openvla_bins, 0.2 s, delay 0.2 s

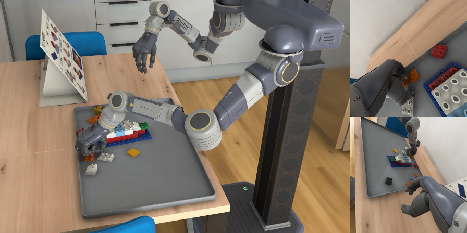R -112 -198 1720, -2 84 54, -51 46 -73, 36, tips 15 21 124, 23 73 126, 6 72 126, -10 40 66, -21 39 60. L -284 130 1449, -3 84 54, 98 -10 20, 5, tips 18 -32 106, 18 -61 107, 6 -43 74, -10 -40 66, -21 -39 60. Base. Camera 907, 2 -84 -54

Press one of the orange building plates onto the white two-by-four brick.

128 128 128 128 128 128 97 128 128 128 128 128 128 128 128 128 128 128 128 128 128 128 131 124 135 128 128 128 14 128 128 128 128 128 128 128 128 128 128 128 128 128 128 128 128 128 128
